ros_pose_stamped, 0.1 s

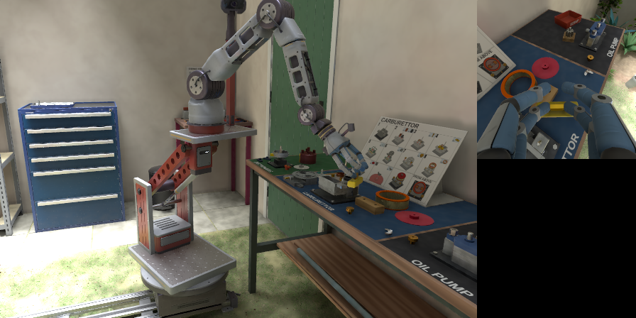R 884 161 145, 71 18 -68, 24 -97 0, 16, tips 18 -16 147, 18 16 147, -18 19 148, -18 -18 148. Base. Camera 1515 -885 473, -75 62 -25, 63 77 1
pose: {position: {x: 0.8838, y: 0.1607, z: 0.1448}, orientation: {x: -0.909, y: -0.113, z: -0.398, w: 0.048}}
gripper: {position: 0.0159}
thumb: {thumb_x: 0.0184, thumb_y: -0.0159, thumb_z: 0.1467}
index: {index_x: 0.0184, index_y: 0.0160, index_z: 0.1465}
middle: {middle_x: -0.0184, middle_y: 0.0187, middle_z: 0.1477}
ring: {ring_x: -0.0184, ring_y: -0.0181, ring_z: 0.1478}
base: {forward: 0.0000, left: 0.0000, turn_left: 0.000}

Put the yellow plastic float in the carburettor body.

pose: {position: {x: 0.8549, y: 0.1742, z: 0.1597}, orientation: {x: -0.892, y: -0.214, z: -0.387, w: 0.096}}
gripper: {position: 0.0164}
thumb: {thumb_x: 0.0184, thumb_y: -0.0164, thumb_z: 0.1470}
index: {index_x: 0.0184, index_y: 0.0164, index_z: 0.1470}
middle: {middle_x: -0.0184, middle_y: 0.0126, middle_z: 0.1456}
ring: {ring_x: -0.0184, ring_y: -0.0121, ring_z: 0.1458}
base: {forward: -0.0001, left: -0.0002, turn_left: 0.000}
